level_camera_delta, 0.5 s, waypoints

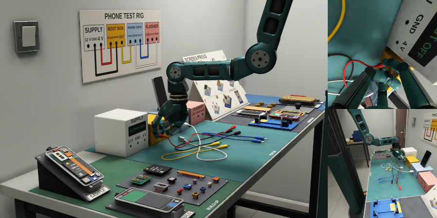R -18 413 1444, -44 80 41, -55 -60 58, 19, tips 0 29 107, 5 3 153, -15 9 156. Base. Camera 454, 0 22 98, 100 1 0

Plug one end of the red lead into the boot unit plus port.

R492499506503500507485t500500500i489493493m518490491 B500500500
